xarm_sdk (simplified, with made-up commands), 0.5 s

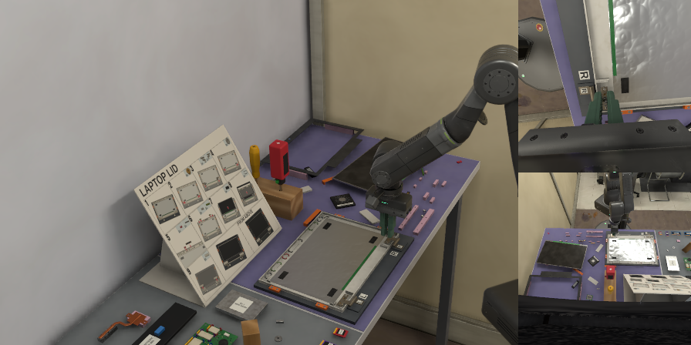R 385 279 51, 0 0 -100, 79 61 0, 8. Base. Camera -906 1013 1142, 82 -25 -52, -33 -94 -7
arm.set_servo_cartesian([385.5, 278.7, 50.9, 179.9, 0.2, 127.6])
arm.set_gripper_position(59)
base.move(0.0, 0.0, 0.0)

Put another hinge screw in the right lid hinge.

arm.set_servo_cartesian([385.2, 279.1, 44.1, 180.0, 0.0, 128.0])
arm.set_gripper_position(52)
